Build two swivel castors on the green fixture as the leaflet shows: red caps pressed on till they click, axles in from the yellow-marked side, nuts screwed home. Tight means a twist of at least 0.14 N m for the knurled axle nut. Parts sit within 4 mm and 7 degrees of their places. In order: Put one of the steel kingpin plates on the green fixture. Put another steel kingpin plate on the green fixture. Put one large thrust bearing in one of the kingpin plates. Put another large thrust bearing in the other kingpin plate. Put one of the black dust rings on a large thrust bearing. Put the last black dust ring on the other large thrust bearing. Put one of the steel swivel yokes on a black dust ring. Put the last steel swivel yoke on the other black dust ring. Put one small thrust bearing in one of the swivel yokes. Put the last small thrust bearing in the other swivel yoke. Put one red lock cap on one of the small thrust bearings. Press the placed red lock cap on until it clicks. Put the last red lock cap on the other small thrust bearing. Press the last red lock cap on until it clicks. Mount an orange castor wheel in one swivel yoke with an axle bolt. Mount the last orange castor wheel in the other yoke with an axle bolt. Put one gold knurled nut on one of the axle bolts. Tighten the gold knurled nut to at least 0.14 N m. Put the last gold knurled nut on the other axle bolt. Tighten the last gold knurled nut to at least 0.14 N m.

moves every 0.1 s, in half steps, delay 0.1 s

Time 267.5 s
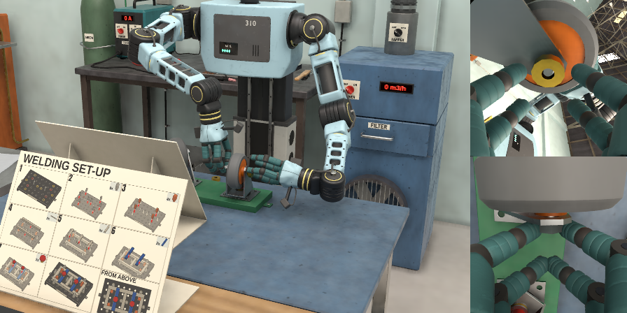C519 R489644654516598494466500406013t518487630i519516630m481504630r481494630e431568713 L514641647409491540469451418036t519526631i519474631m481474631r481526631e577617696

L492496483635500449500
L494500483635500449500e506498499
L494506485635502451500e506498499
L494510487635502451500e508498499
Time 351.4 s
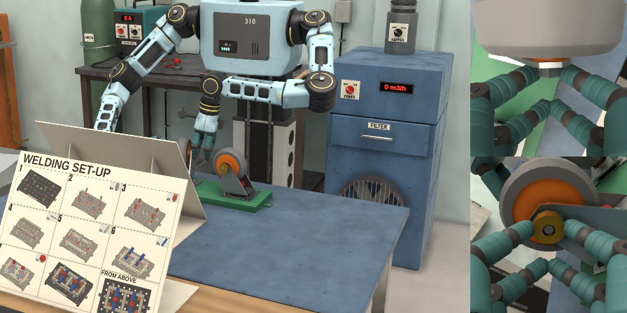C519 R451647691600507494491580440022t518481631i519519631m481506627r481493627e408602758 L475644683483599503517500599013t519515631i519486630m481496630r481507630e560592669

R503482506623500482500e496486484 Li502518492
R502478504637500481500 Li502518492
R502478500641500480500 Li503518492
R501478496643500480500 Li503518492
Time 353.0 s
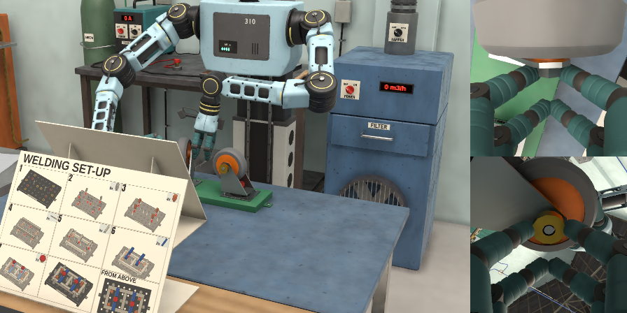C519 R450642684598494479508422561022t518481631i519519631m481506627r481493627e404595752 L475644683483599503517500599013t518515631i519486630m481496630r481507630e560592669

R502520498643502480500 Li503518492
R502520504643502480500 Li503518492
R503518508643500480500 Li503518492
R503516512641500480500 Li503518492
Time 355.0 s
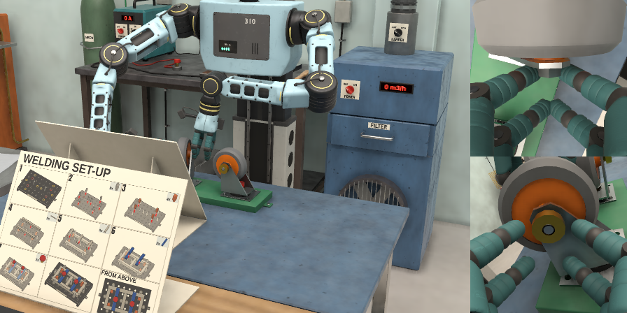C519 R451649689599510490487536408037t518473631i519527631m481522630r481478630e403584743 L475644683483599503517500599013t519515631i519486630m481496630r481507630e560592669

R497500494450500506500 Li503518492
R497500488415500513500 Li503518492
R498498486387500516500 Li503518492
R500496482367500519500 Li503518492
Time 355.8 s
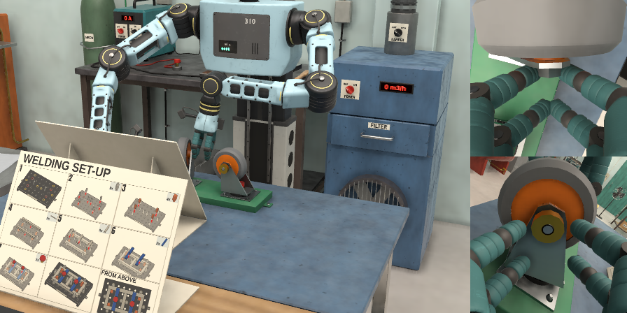C519 R450648685598507481489439422036t518474631i519526631m481526631r481474631e402588748 L475644683483599503517500599013t519515631i519486630m481496630r481507630e560592669

R501480494357500520500 Li503518492
R502478498355500520500 Li503518492
R502476502355500520500 Li503518492
R503478506355500520500 Li503518492
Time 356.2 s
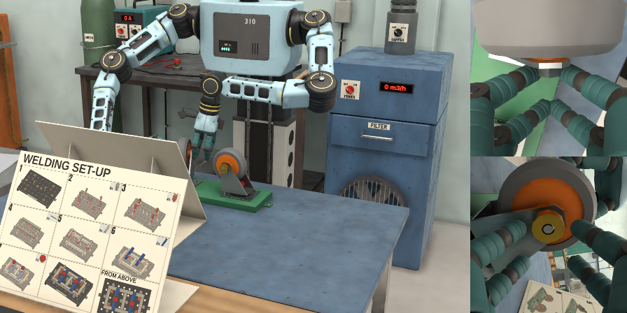C519 R449645683597500477499400492036t518474631i519526631m481526631r481474631e403591750 L475644683483599503517500599013t519515631i519486630m481496630r481507630e560592669

R503480510357500520500 Li503518492
R504482514357500520500 Li503518492
R504484518357500520500e508514503 Li503518492
R504488520357500520500e508512501 Li503518492
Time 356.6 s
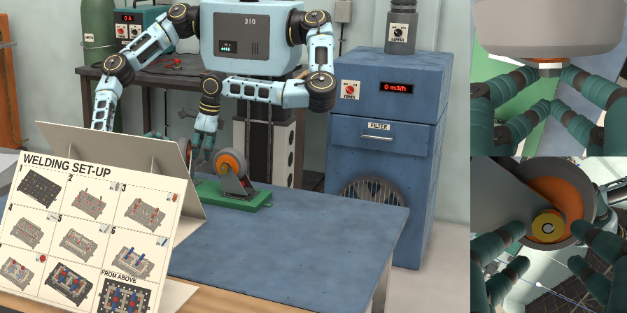C519 R450641684598493480509427568036t518474631i519526631m481526631r481474631e404595753 L475644683483599503517500599013t519515631i519486630m481496630r481507630e560592669

R505492522355500520500e510512501 Li503518492
R505498524355500520500e510514501 Li503518492
R505502524355500520500e508512501 Li503518492
R505506522357498520500 Li503518492
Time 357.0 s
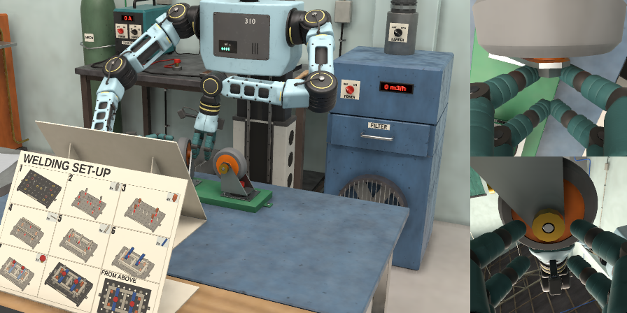C519 R450640687599491487513502599036t518474631i519526631m481526631r481474631e405597753 L475644683483599503517500599013t519515631i519486630m481496630r481507630e560592669

R504508518361498520500 Li503518492
R506510515379498517500 Li503518492
R507510511405500512500 Li503518492
R505506507440500508500 Li503518492
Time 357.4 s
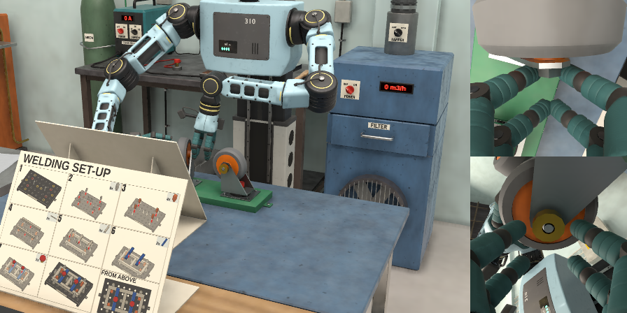C519 R450641691600494494508573567036t518474631i519526631m481526631r481474631e406598754 L475644683483599503517500599013t519515631i519486630m481496630r481507630e560592669

R504502503 Li503518492
Li503518492
Li503518492
Li503518492
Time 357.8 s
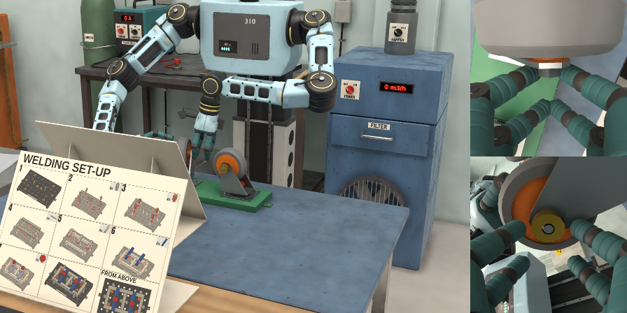C519 R451642691600496496506588546036t518474631i519526631m481526631r481474631e407599755 L475644683483599503517500599013t519515631i519486630m481496630r481507630e560592669

Li503518492
Li503518492
Li503518492
Rt500505500i500495500m500495500r500505500 Li503518492
Li503518492
R500500500t500505500i500495500 Li503518492
Rt500505500i500495500m500496500r500505500 Li503518492
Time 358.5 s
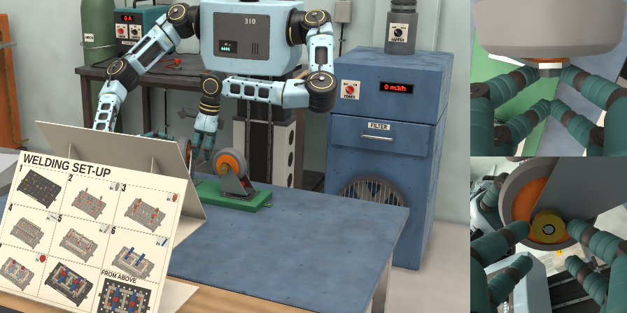C519 R451642691600496496506588546028t518478631i519522631m481522631r481478631e407599755 L475644683483599503517500599013t519515631i519486630m481496630r481507630e560592669

Rt500505500i500495500m500496500r500505500 Li503518492
R502498502t500501500i500499500m500496500r500505500 Li503518492
Rm500496500r500505500 Li503518492
Rt500499499m500496500r500505500 Li503518492
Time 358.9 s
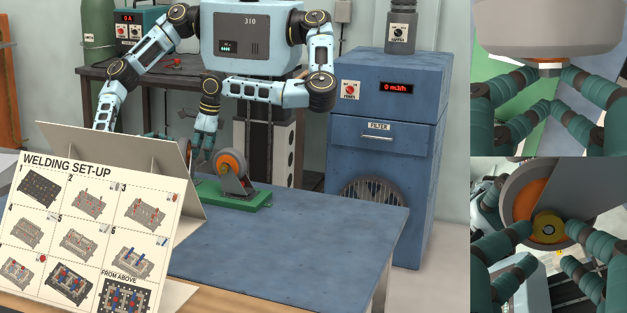C519 R451642691600496496506588546025t518480632i519521632m481519631r481482631e407599755 L475644683483599503517500599013t519515631i519486630m481496630r481507630e560592669

Rm500496500r500505500 Li503518492
Rm500496500r500505500 Li503518492
Rm500496500r500505500 Li503518492
Rm500496500r500505500 Li503518492
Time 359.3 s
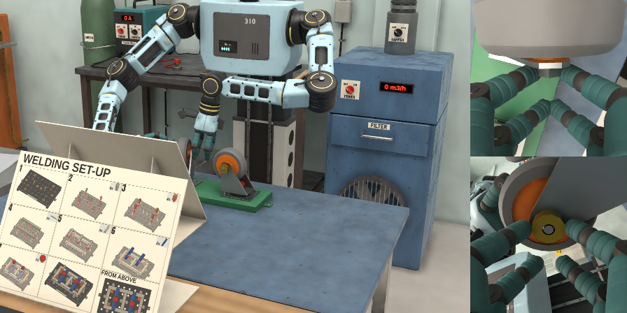C519 R451642691600496496505588546026t518479631i519521632m481514631r481488631e407599755 L475644683483599503517500599013t519515631i519486630m481496630r481507630e560592669

Rm500496500r500505500 Li503518492
Rm500501500r500505500 Li503518492
Rt500502500i500494499m500497499r500504499 Li503518492
Rt500509497i500484494m500487494r500512493 Li503518492
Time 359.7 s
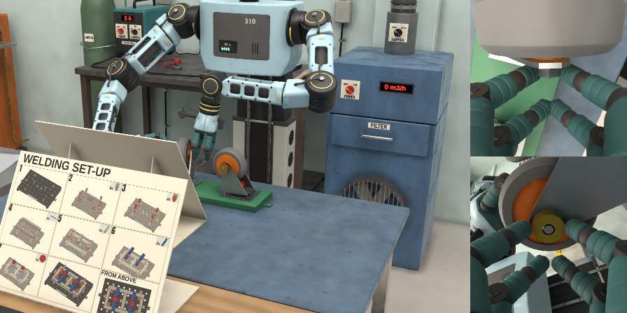C519 R451642691600496496505588546026t518479631i519521632m481511631r481494631e407599755 L475644683483599503517500599013t519515631i519486630m481496630r481507630e560592669

Rt500516494i500474489m500478488r500520487 Li503518492
R502498500508500499500t500517493i500472487m500476487r500522486 Li503518492
R502496500518500498500t500517493m500477487 Li503518492
R502494500530500496500t500516494 Li503518492
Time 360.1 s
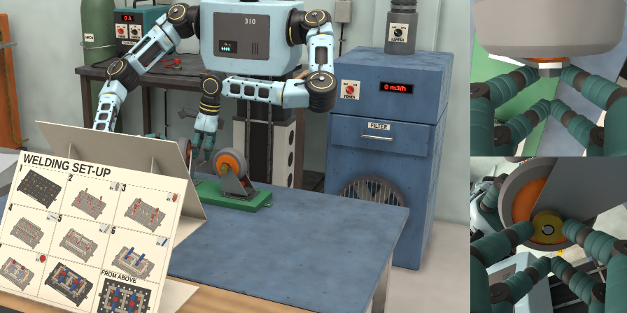C519 R451642691600496496506587548021t518481630i519518631m481507629r481497629e407599755 L475644683483599503517500599013t519515631i519486630m481496630r481507630e560592669

R502494498540500495500 Li503518492
R502494498546500494500 Li503518492
R501494496548500494500 Li504518492
R501492496550500494500 Li504518492
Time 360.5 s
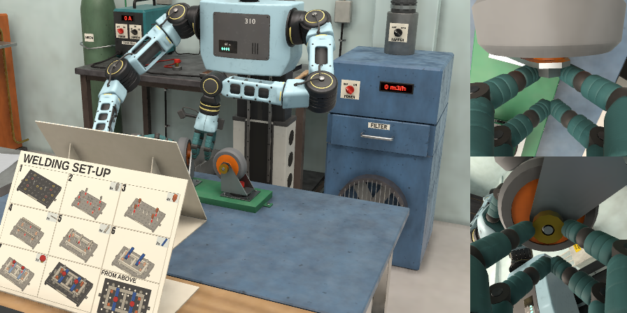C519 R451642691600494495508574567021t518481630i519518631m481507629r481497629e407599754 L475644683483599503517500599013t519515631i519486630m481496630r481507630e560592669

R501494496550500494500 Li504518492
R501494496550500494500 Li504518492
R501494496550500494500 Li504518492
R501494496550500494500 Li504518492
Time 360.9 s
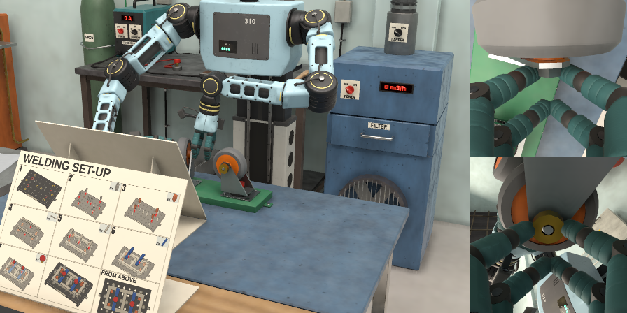C519 R451641689599492493510552585021t518481630i519518631m481507629r481497629e407599754 L475644683483599503517500599013t519515631i519486630m481496630r481507630e560592669

R501496494550502494500 Li504518492
R499496494550502494500 Li504518492
R499496494550500494500 Li504518492
R501496494550500494500 Li504518492
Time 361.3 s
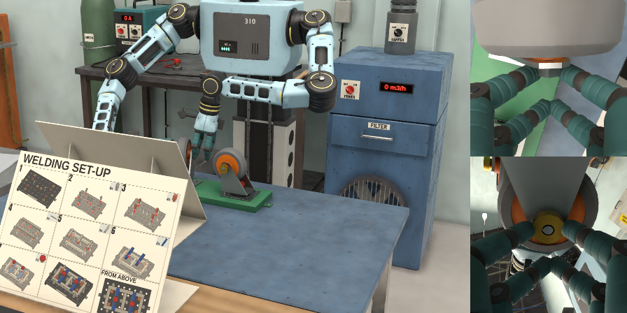C519 R451640688599491490512525596021t518481630i519518631m481507629r481497629e406598754 L475644683483598503517500599013t519515631i519486630m481496630r481507630e560592669

R501498494550500494500e497492490 Li504518492
R501498494550500494500 Li504518492
R501498494550500494500 Li504518492
R501500494550500494500 Li504518492
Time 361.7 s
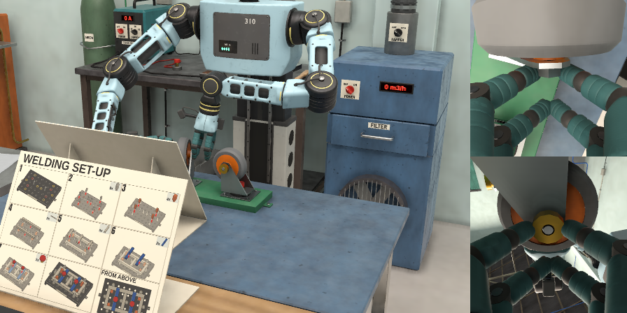C519 R450640687599491487512496599021t518481630i519518631m481507629r481497629e406597753 L475644683483599503517500599013t519515631i519486630m481496630r481507630e560592669

R501500494548500494500 Li504518492
R499500494548502494500 Li504518492
R499500494550502494500 Li504518492
R501502494550500494500 Lt499488495i504520490m500517490r500482490
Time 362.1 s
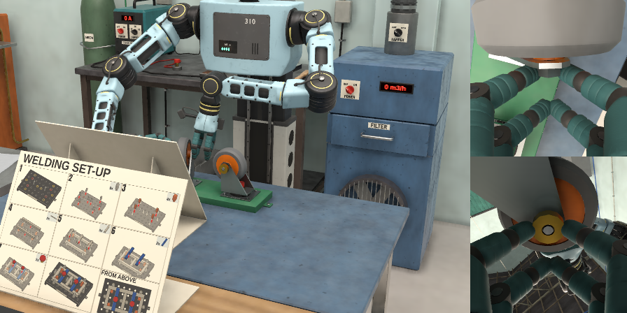C519 R450640686598491485512468594020t518481630i519518631m481507629r481497629e405596753 L475644683483599503517500599013t519515631i519486630m481496630r481507630e560592669

R501502496550500494500 Lt499489496i504519491m500515491r500484491
R501504496550500494500 Li504519491
R499504496548500494500 Lt500487496i504523489m500519489r500480489
R499502496540500495500 Lt500485494i503527486m500523486r500477487
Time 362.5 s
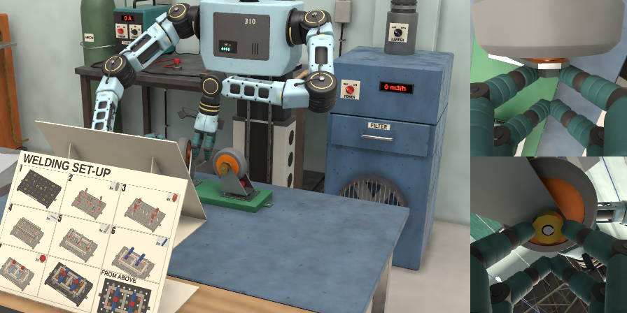C519 R450641685598493482510442581020t518482630i519518631m481507629r481497629e405595752 L475644683483599503517500599013t518515630i519485631m481496630r481507630e560592669

R502500498530500498500 Lt500483493i503530483m500526483r500474484
R502500498522500499500 Lt500481491i503533480m500529480r500471481
R502498502494500501500 L502500502500500500500t500480490i503535478m500530478r500469479
Li503535477
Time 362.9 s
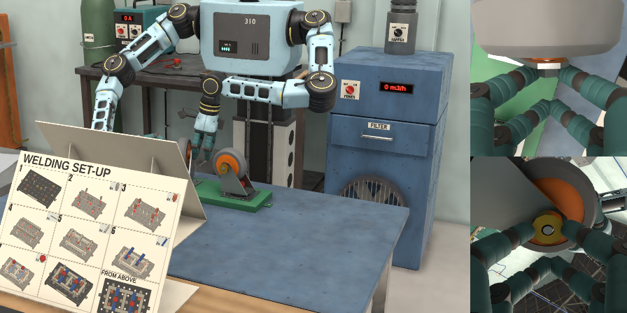C519 R450641684598494481509429570020t518482630i519518631m481507629r481497629e404595752 L475644683483599503517499599012t518514630i519485631m481497630r481507630e560592669

Li503535477
Lt500481491i503535477
Li503535477
Lt500478490i503538474m500532475r500467476
Li503538474
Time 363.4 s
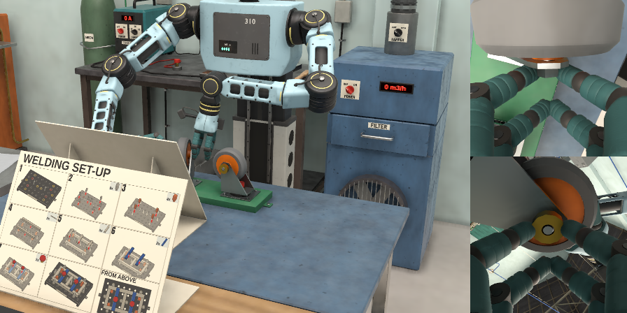C519 R450641684598493482509434575020t518482630i519518631m481507629r481497629e405595752 L475644683483599504517499599012t519513630i519485631m481497630r481506630e560592669

R502500502502500500500 Li503538474
R502500500510500499500 Li503538474
R502502500518500498500 Li503538474
R502502498528500496500 Lt499480490i503537475m500531476r500468477
R502502498534500496500 Li503537475
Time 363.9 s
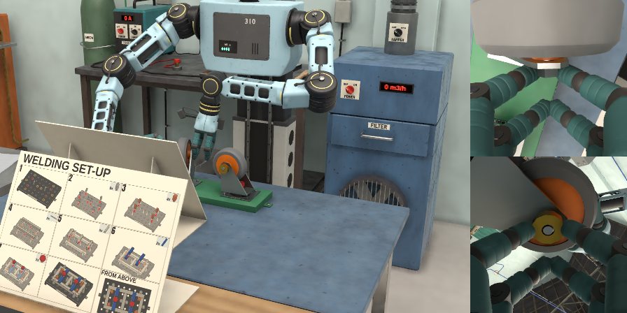C519 R450641684598493481509430570020t518482630i519518631m481507629r481497629e405595752 L476644683483599504517499599012t519513630i519485631m481497630r481506630e560592669

R502502498534500496500i499474487 Lt500479490i503538474m500532475r500467476
R500502500526500497500i499474487 Lt500479490i503538474
R500502500516500498500i499474487 Li503538474
Ri499474487 Li503538474
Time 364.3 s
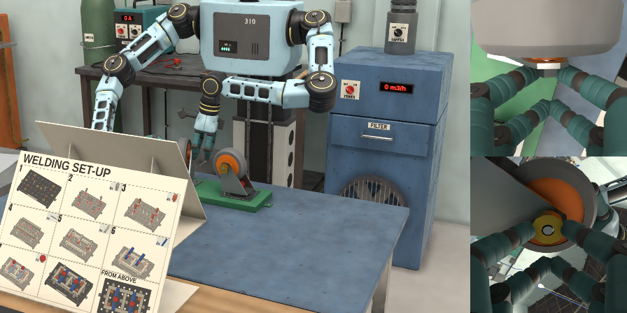C519 R450642684598494480507419558020t518482630i519518631m481507629r481497629e405595752 L475644683483598504516499599012t518513630i519485631m481497630r481506630e560592669

Ri499474487 Li503538474
Ri498474487 Li503538474
Ri498474487 Li503538474
Rt501513495i499477489m500481489r500518489 Li503538473
Rt500506498i499490496m500492496r500508496 Li503538473
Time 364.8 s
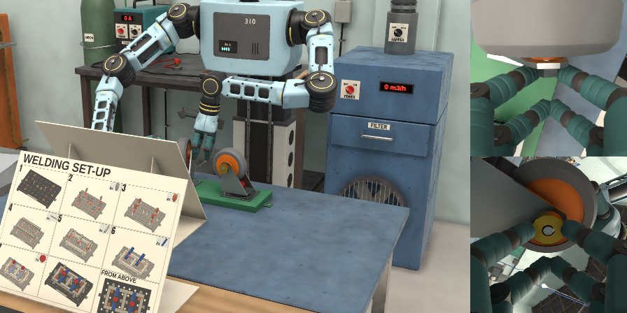C519 R450642683598494480507417556020t518482630i519518631m481507629r481497629e405595752 L475644683483598504516499599012t518513630i519485631m481497630r481506630e560592669

Rt500499500i500501500m500501500r500499500 Li503538473
R502498502t500497500i500503500m500503500r500497500 L502498500i503538473
Rt500495500i500504500m500504500r500495500 Li503538473
Rt501489501i500508500m500515501r500482501 Li503538473
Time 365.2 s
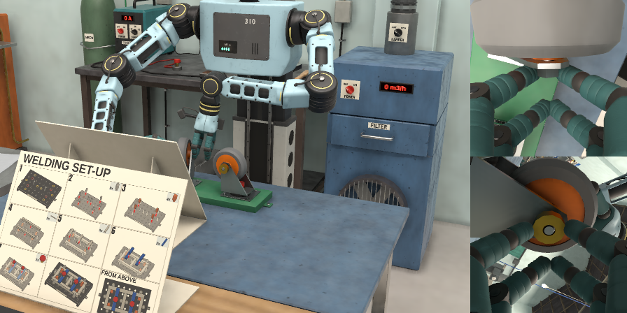C519 R450642683598494480507417556024t517480630i519520631m481509630r481495630e405595752 L475644683483599504516499599012t518514630i519486631m481497630r481506630e560592669

Rt501491501i500509500m500515501r500481501 Lt500479490i503536475m500531476r500468477
Rt501497501i500504500m500513501r500484501 Lt500485494i503528483m500524484r500475485
Rm500508501r500491501 Lt500491497i504520490m500516491r500484491
Li504519491m500515492r500484492
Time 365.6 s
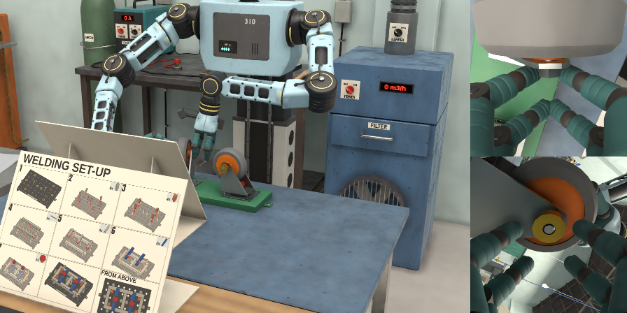C519 R450642683598495480507417556041t518471631i519528631m481522631r481478631e404595752 L475644683483599503517499599012t518515630i519487630m481497630r481506630e560592669

Li504518491r500484492
Ri500499500m500501500 Lt500489496i504518491
Rr500499500 Li504518491
Li504518491
Li504518491
R500498502 Li504518491
R496498502 Li504518491
R486500504 Li504518491
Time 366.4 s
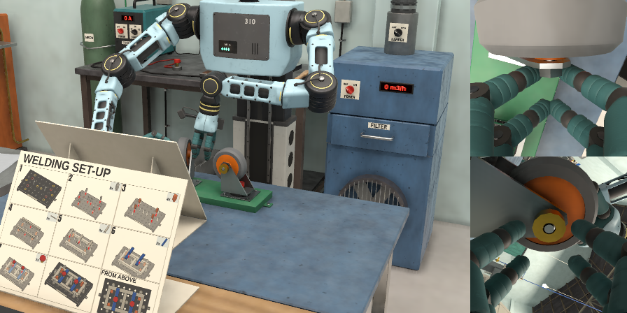C519 R450642683598494480507417556037t518473631i519527631m481526631r481474631e404595752 L475644683483599503517499599013t518516631i519487630m481496630r481507630e560592669

R473500507 Li503518491
R457502511 Li503518492
R438502516 L501500504500496500500i503518492
R422496520 L501498506500492500500i503518492
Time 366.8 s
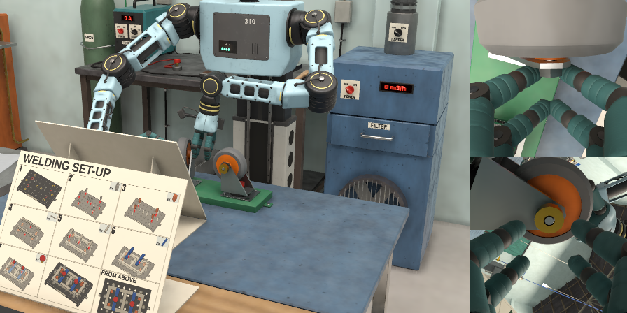C519 R444642685598495480507417556037t518473631i519527631m481526631r481474631e405595752 L475644683483599503516499599013t518516631i519487630m481496630r481507630e560592669

R417482527500498498500 L499498508500486500500i503518492
R422462536 L496498513500480500500i503518492
R437436546498496498500 L494498517500470500500i503518492
R454414554 L490500519500464500500i503518492
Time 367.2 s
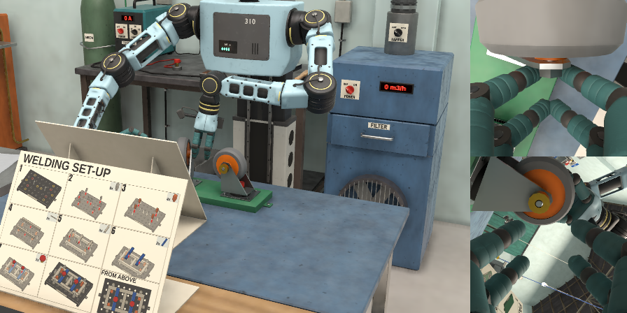C519 R431639689598494480506417556037t518473631i519527631m481526631r481474631e404594752 L475644684483599502508499600013t518516631i519487630m481496630r481507630e560593670

R473400556 L489500522500458500500i503518492
R486402552500500500500e448428581 L487500522500454500500i503518492
R493418541500502502500 L484498520500452502500i503517492
R498442531 L484500518500452502500t500488495i503519491m500517490r500482490
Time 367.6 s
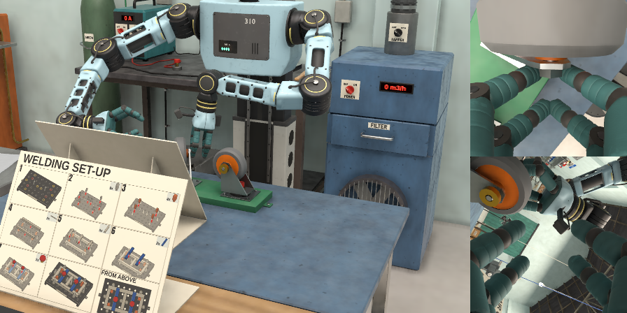C519 R426624697598495481506418556037t518473631i519527631m481526631r481474631e394583765 L473644688483599498484499599013t518516631i519487630m481496630r481507630e557595671

R500466518 L482500518500452502500t500489496i503517492m500516491r500484492
L482500516500452500500i503517492
L482498514500452500500i503517492
L480498515500452500500i503517492
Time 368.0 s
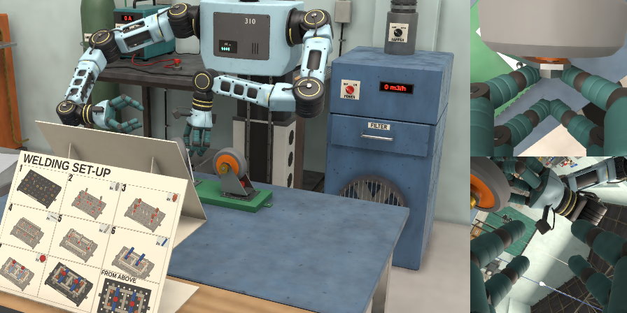C519 R425618700598495480507417556037t518473631i519527631m481526631r481474631e391577771 L469644690484599494457499590013t518516631i519487630m481496630r481507630e553598674

L479500513500452500500i503517492
L479500511500452500500i503517492
L477498509500452502500i503517492
L477498509500452502500i503517492e465496510
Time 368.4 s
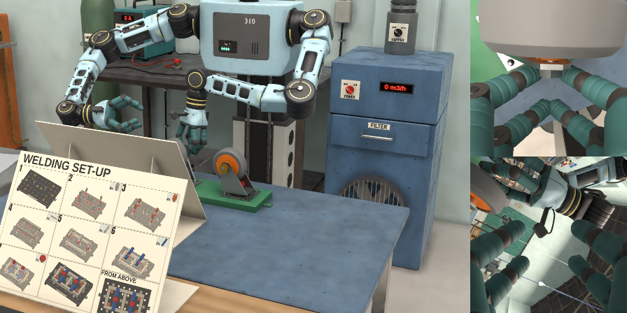C519 R425618700598495480507417556037t518473631i519527631m481526631r481474631e391577771 L466644692487599490434499575013t518516631i519487630m481496630r481507630e547600677

L477500507500454502500i503517492e465492506
L480500504500458500500i502517492e466484500
L482498502500464500500i502517492e470484500
L486498502500470500500t501488496i502517493e474488501
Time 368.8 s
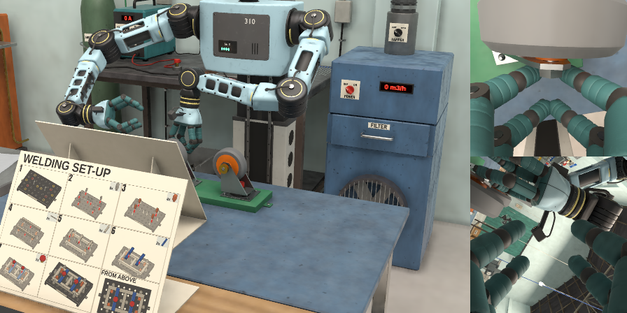C519 R425618700598495480507417556037t518473631i519527631m481526631r481474631e391578771 L462644693489599487417498555013t518516631i519487630m481496630r481507630e541599679

L490498501500476500500i502517493
L494498501500484500500i502517492
Li502517492
Li502517492
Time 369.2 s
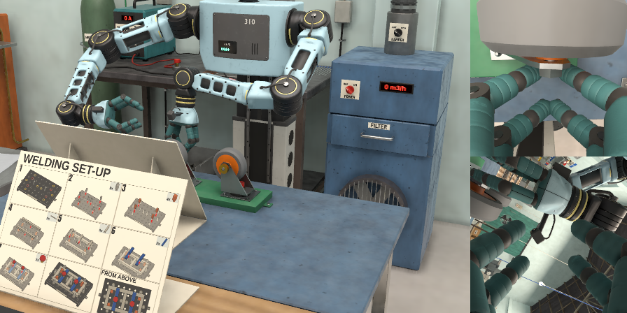C519 R425618700598495480507417556037t518473631i519527631m481526631r481474631e391578771 L460644693491599486410499545013t518516631i519487630m481496630r481507630e538598679

Li502517492
Lt500486494i502520490m500519489r500480489
Lt500483492i502524487m500522485r500477486
Lt500480490i502529483m500527481r500472482
L502500500498498500500i502529483
L500502500496494501500t501486495i502521490m500519489r500480489e494490497
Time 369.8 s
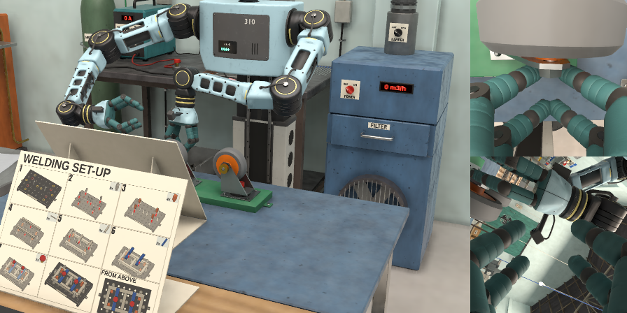C519 R425618700598495480507417556037t518473631i519527631m481526631r481474631e391578771 L460644693492599486410499543012t518515631i519487630m481497630r481507630e537598679

L500502502494492501500t501489496i502517492m500515492r500484492e489486495
L500502500494492501500i502517492
L500502500t500486494i502520490m500518489r500481489
Lt500483493i501524487m500522486r500477486
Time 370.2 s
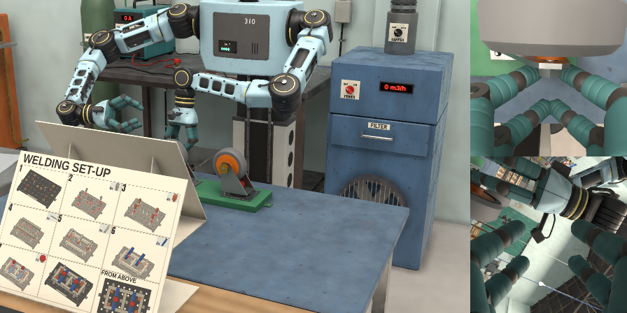C519 R425618700598495480507418556037t518473631i519527631m481526631r481474631e391577771 L459644693492598483409499541012t518515631i519487630m481496630r481507630e536596679

L502502500498498500500t500481491i501528484m500526482r500473483
Lt500479490i501531482m500528480r500471480
Lt501476488i501533479m500531476r500468477
Lt501476487i501535477m500532475r500467475
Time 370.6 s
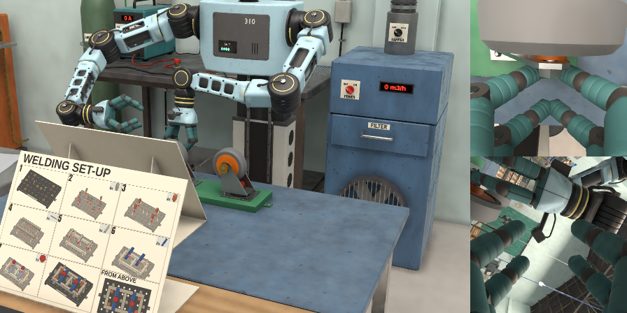C519 R425618700598495480507417556037t518473631i519527631m481526631r481474631e391578771 L459644693492598481408500539012t518515631i519487630m481497630r481507630e536596679

Lt500485493i501523488m500521486r500478487
Lt500498499i500504498m500504498r500496498
Lt500502500i500498500m500498500r500502500
Lt500504500i500496500m500496500r500504500
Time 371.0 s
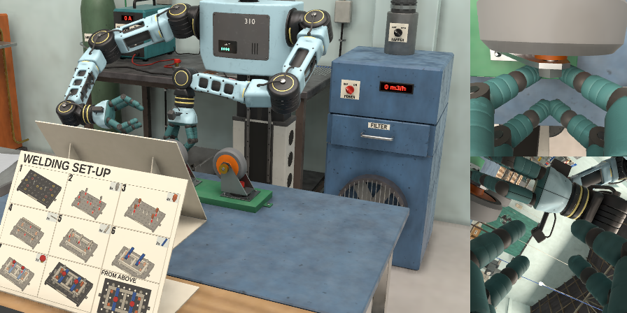C519 R425618700598495480507417556037t518473631i519527631m481526631r481474631e391578771 L459645693492598481408500539012t518515630i519487630m481497630r481507630e536596679

Lt500508500i500492500m500489500r500511500
Lt500511501i500487501m500483501r500514501
Lt501511501i500487501m500484501r500513501
Lt501503500i500488501
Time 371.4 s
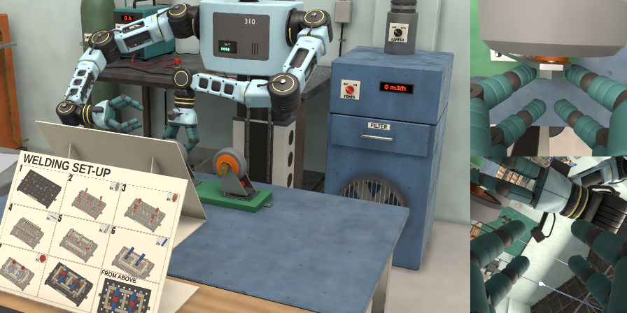C519 R425618700598495480507417556037t518473631i519527631m481526631r481474631e391578771 L459645693492598481408500539027t518523631i519480630m481487630r481516631e536596679

Lt501497500i500492501
Li500501501
Lt500497500i500505500
Li500506500
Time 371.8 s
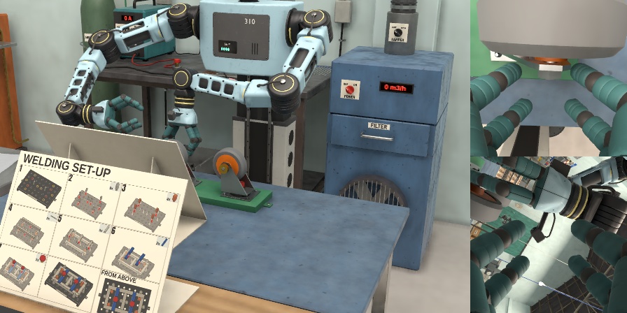C519 R425618700598495480507417556037t518473631i519527631m481526631r481474631e391577771 L459645693492598481408500539039t519525631i519469631m481477631r481523631e536596679

hold
hold
hold
Li500501500
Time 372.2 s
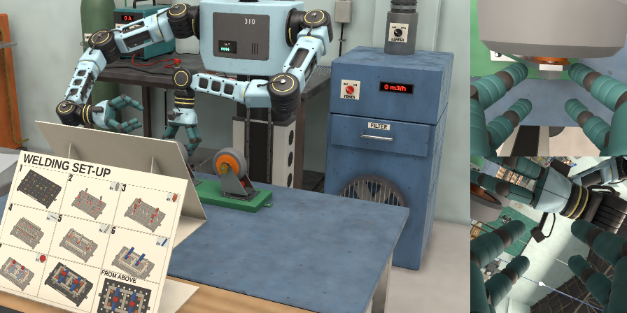C519 R425618700598495480507417556037t518473631i519527631m481526631r481474631e391577771 L459645693492598481408500539033t519524631i519475631m481476631r481524631e536596679

hold
L502498502
L504494503
L505490505
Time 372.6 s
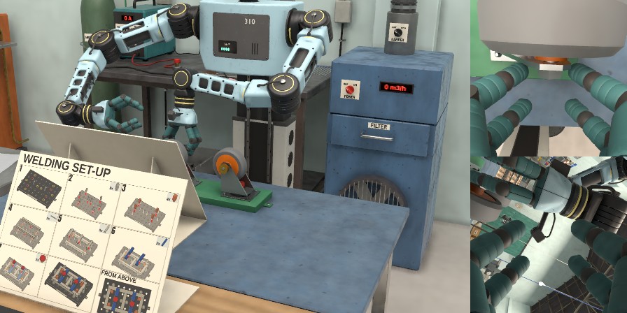C519 R425618700598495480507417556037t518473631i519527631m481526631r481474631e391577771 L459645693492598481408500539033t519524631i519475631m481476631r481524631e536596679

L507480509e495484491
L510466517e492472485
L515450522e491464479
L522434528e491456475
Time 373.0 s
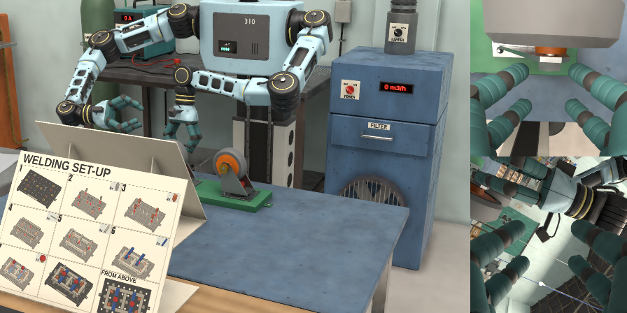C519 R425618700598495480507417556037t518473631i519527631m481526631r481474631e391577771 L460642694492598481408500539032t519524631i519476631m481476631r481524631e536594678

L530422532t500509500i500491500m500490500r500510500e492444469
L540412533t500514500i500486500m500486500r500514500e495430464
L549412534m500487500r500513500e497418462
L550416530e501416464
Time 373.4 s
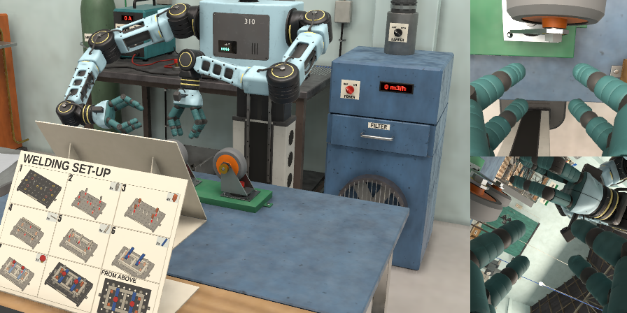C519 R425618700598495480507417556037t518473631i519527631m481526631r481474631e391577771 L464630699491598481408499539045t519531631i519470631m481470631r481530631e535585673

L548428526e502418469
L539442519e501426478
L528460515e502440484
L517478508
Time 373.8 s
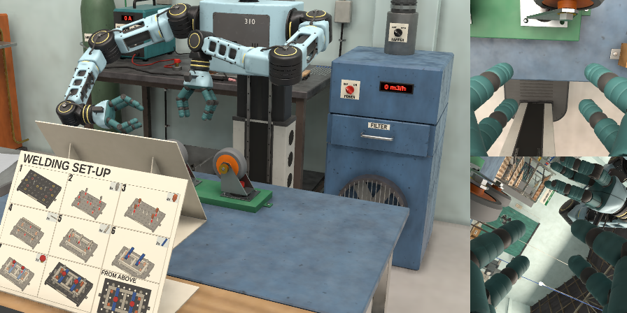C519 R425618700598495480507417556037t518473631i519527631m481526631r481474631e391578771 L471617704491598481408499539060t519538631i519462631m481463631r481537631e535572667

hold
hold
hold
hold
